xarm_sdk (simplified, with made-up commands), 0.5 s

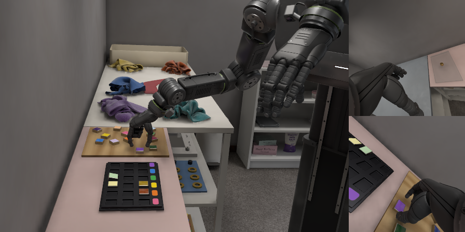R 300 -471 38, 0 0 -100, 79 -61 0, 24, tips 13 14 105, 13 65 106, 5 36 62, -8 34 55, -18 33 50. L 465 122 360, 0 0 -100, -100 0 0, 81, tips 13 10 103, 18 -89 104, 3 -90 105, -11 -90 102, -24 -88 86. Base. Camera 967 425 519, -64 -70 -32, -75 66 5
right.set_servo_cartesian([300.3, -471.4, 38.4, 179.8, -0.1, 52.2])
right.set_gripper_position(250)
right.move_thumb(13.0, 14.1, 104.8)
right.move_index(12.8, 64.5, 105.7)
right.move_middle(4.9, 36.4, 62.1)
right.move_ring(-8.1, 34.4, 55.1)
right.move_little(-17.9, 33.3, 50.1)
left.set_servo_cartesian([464.6, 122.1, 360.1, 179.8, 0.1, -89.9])
left.set_gripper_position(850)
left.move_thumb(12.6, 10.3, 103.3)
left.move_index(17.7, -89.1, 104.2)
left.move_middle(3.3, -89.6, 105.2)
left.move_ring(-10.5, -90.1, 102.1)
left.move_little(-23.7, -87.9, 85.7)
base.move(0.0, 0.0, 0.0)

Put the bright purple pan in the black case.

right.set_servo_cartesian([299.6, -470.8, 24.4, 179.8, 0.0, 52.2])
right.set_gripper_position(168)
right.move_thumb(13.0, 19.1, 104.8)
right.move_index(12.8, 58.6, 105.7)
right.move_middle(4.8, 36.5, 62.3)
right.move_little(-17.4, 33.3, 49.4)
left.set_servo_cartesian([464.5, 122.1, 360.2, 179.8, 0.1, -89.9])
base.move(-0.1, 0.1, 0.0)
